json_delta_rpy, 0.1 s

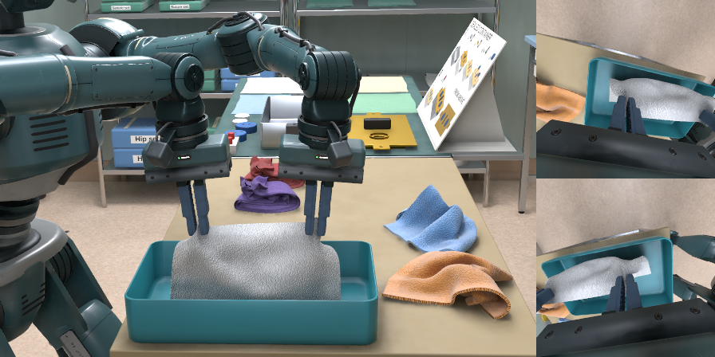R 393 -94 163, 7 6 -100, -93 -36 -9, 5. L 542 -35 161, -9 1 -100, -93 -35 8, 5. Base. Camera 912 -1008 576, -39 86 -32, 91 40 -3

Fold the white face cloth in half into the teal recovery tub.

{"right": {"position": {"x": 1.4, "y": -4.5, "z": -3.1}, "rotation": {"roll": -0.7, "pitch": -0.5, "yaw": 0.0}, "grip": 0.06}, "left": {"position": {"x": 1.5, "y": -4.0, "z": -2.8}, "rotation": {"roll": -0.6, "pitch": -0.5, "yaw": 0.0}, "grip": 0.06}}
